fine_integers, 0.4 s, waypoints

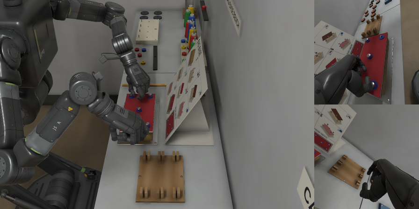R 408 -372 193, 0 0 -100, 100 0 0, 15, tips 18 26 107, 17 68 108, 6 43 74, -10 40 66, -21 39 60. L 388 31 70, -1 1 -100, -62 78 2, 8, tips 17 -31 106, 18 -63 107, 6 -43 73, -10 -40 65, -21 -39 58. Base. Camera 525 -1117 862, -4 81 -58, 100 3 -2
40769,-37172,19285,22183,22243,-8,1466,1753,2586,10685,1722,6772,10783,601,4332,7408,-974,3998,6605,-2099,3950,5956,38839,3055,7021,10306,-29641,-231,761,1747,-3052,10569,1798,-6277,10694,582,-4349,7255,-980,-4026,6451,-2121,-3927,5821,0,0,0

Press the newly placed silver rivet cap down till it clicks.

40641,-37165,19348,22170,22263,-135,1483,1751,2555,10720,1722,6765,10777,611,4352,7373,-977,3993,6597,-2138,3962,5832,36971,5198,7021,10457,-29632,-11,989,1775,-2916,10642,1746,-6387,10787,578,-4391,7462,-961,-4037,6556,-2140,-3930,5908,-6,-14,2
